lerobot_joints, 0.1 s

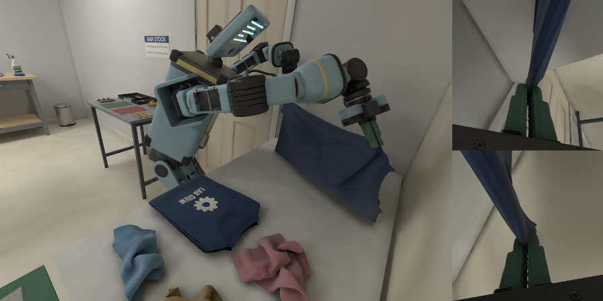R joints 132 45 -97 79 -112 87 -71, 661 -393 1136, 46 -36 -81, 88 31 37, 4. L joints 152 33 -109 107 -70 97 -2, 453 191 1136, 10 27 -96, -92 -33 -19, 5. Torso joints 437. Base. Camera 342 -1012 1353, -15 89 -43, 98 19 4
{"right_j1.pos": 132.0, "right_j2.pos": 44.9, "right_j3.pos": -96.8, "right_j4.pos": 79.4, "right_j5.pos": -112.1, "right_j6.pos": 87.0, "right_j7.pos": -70.7, "right_grip.pos": 3, "left_j1.pos": 151.9, "left_j2.pos": 32.9, "left_j3.pos": -109.2, "left_j4.pos": 107.3, "left_j5.pos": -69.8, "left_j6.pos": 96.7, "left_j7.pos": -1.6, "left_grip.pos": 4, "t1.pos": 436.9, "forward.pos": 0.0, "left.pos": 0.0, "turn_left.pos": 0.0}

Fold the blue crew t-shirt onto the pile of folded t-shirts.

{"right_j1.pos": 135.4, "right_j2.pos": 46.6, "right_j3.pos": -95.0, "right_j4.pos": 82.3, "right_j5.pos": -111.8, "right_j6.pos": 90.5, "right_j7.pos": -67.9, "right_grip.pos": 0, "left_j1.pos": 154.7, "left_j2.pos": 33.0, "left_j3.pos": -107.1, "left_j4.pos": 104.5, "left_j5.pos": -70.0, "left_j6.pos": 100.3, "left_j7.pos": -6.5, "left_grip.pos": 6, "t1.pos": 436.9, "forward.pos": -0.2, "left.pos": -0.1, "turn_left.pos": 0.0}
